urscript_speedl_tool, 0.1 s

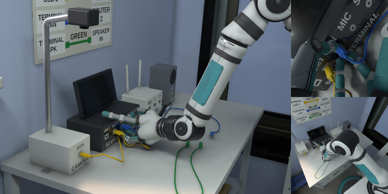R -35 475 1165, -72 27 64, 1 92 -38, 25, tips 0 -19 147, 110 -35 132, 13 16 146, -12 18 147, -108 -35 133. Camera 1376, 2 30 95, 100 -5 0

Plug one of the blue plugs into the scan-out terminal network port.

speedl(in_tool([0.000, 0.009, 0.000, 0.00, 0.00, 0.00]), a=5)
rq_move(212)
set_thumb([0.000, 0.000, 0.000])
set_index([0.000, 0.000, 0.000])
set_middle([0.000, 0.000, 0.000])
set_ring([-0.001, -0.010, 0.004])
set_little([0.000, 0.000, 0.000])
